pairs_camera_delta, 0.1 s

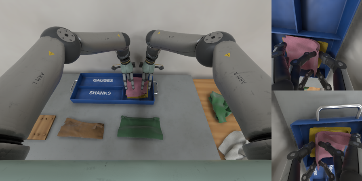R 62 -84 805, -15 60 79, 1 80 -61, 7, tips 0 -13 144, 23 96 135, 0 11 146, -23 96 135. L -38 -84 806, 16 60 79, 0 -80 60, 2, tips 0 12 143, 23 -86 141, 0 -8 144, -23 -87 141. Base. Head 0 54. Camera 671, 0 -58 -82

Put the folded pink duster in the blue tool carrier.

R: position x=+0 y=-1 z=+1 rotation rx=+0.8 ry=+0.0 rz=+0.0 grip=+7 thumb thumb_x=+0 thumb_y=-3 thumb_z=+1 index index_x=+0 index_y=+7 index_z=-7 middle middle_x=+0 middle_y=+4 middle_z=+1 ring ring_x=+0 ring_y=+7 ring_z=-6 | L: position x=+0 y=-1 z=+1 rotation rx=+0.5 ry=+0.0 rz=+0.0 grip=+14 thumb thumb_x=+0 thumb_y=+7 thumb_z=+2 index index_x=+0 index_y=-13 index_z=-8 middle middle_x=+0 middle_y=-10 middle_z=+3 ring ring_x=+0 ring_y=-15 ring_z=-11 | base forward=+0 left=+0 turn_left=+0.0 | head pan=-0.1 tilt=+0.0
